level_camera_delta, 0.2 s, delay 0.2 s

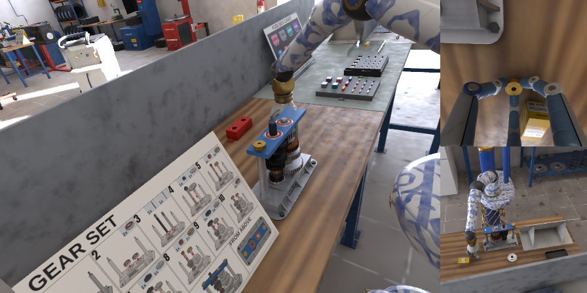R 150 536 832, 0 100 1, -44 0 90, 24, tips 0 -20 146, 17 11 146, -17 11 146. Base. Camera 555, -9 54 84, 99 17 0

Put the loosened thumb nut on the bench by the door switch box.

R500506500500500500485t501510495i486492493m514493493
